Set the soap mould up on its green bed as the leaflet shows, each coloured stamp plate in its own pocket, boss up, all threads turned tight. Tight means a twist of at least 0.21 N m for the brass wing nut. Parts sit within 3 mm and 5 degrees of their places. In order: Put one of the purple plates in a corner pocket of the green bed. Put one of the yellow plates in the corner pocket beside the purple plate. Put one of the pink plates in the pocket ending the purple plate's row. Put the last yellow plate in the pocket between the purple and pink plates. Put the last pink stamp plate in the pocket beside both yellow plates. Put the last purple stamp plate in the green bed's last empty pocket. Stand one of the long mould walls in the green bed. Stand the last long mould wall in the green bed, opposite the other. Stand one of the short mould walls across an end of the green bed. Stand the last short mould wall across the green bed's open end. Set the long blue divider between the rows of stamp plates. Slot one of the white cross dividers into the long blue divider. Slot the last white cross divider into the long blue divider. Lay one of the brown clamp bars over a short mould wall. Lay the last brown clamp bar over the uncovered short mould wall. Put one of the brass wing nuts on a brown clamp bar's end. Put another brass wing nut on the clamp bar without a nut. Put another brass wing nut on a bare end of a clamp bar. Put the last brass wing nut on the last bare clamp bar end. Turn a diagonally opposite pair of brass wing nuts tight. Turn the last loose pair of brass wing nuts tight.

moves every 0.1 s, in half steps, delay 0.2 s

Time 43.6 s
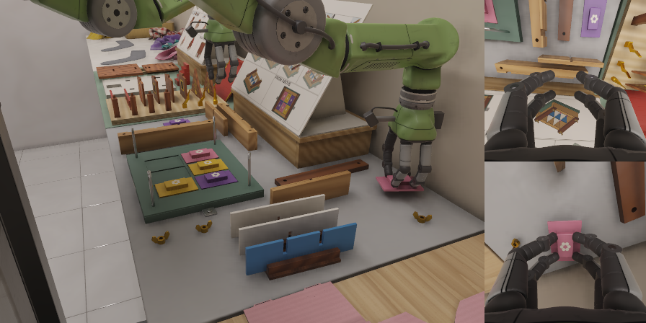C527 R578592412501600500501500600020t518482646i518518646m482519646r482482646e510515378 L485564505500600500457500590032t518524646i518476646m482476646r482524646e429517453

R404416501498486501500
R387430504499482503500
R381454505499482503500
R381474505498482504500
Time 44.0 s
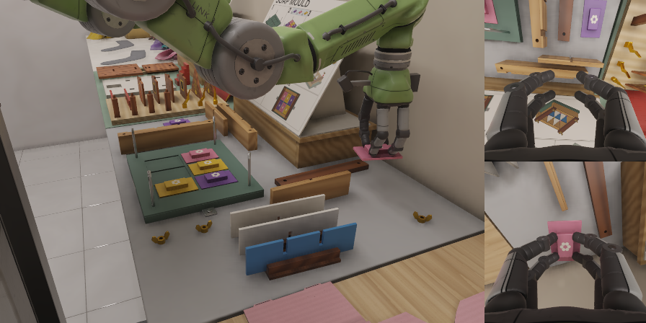C527 R561573412502600500493500600020t518482646i518518646m482519646r482482646e497525374 L484564505500600500457500590032t518524646i518476647m482476646r482524646e429517453

R380490504498482504500
R380498504499482503500
R378500505499480503500
R382500503499482503500
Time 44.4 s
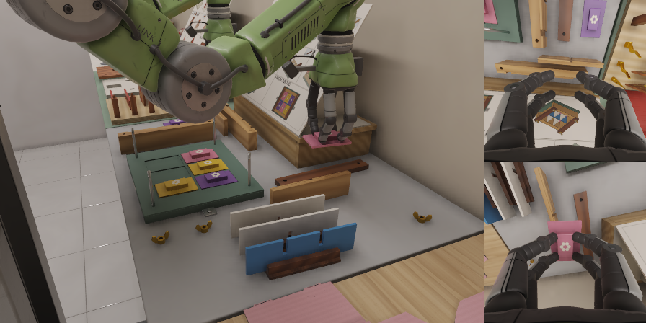C527 R536568413502600500480500598020t518482646i518518646m482519646r482482646e480531369 L484564505500600500457500590032t518524646i518476647m482476646r482524646e429517453

R394502503499484503500
R411502502499486503500
R438502501499490503500
R462500501499494503500
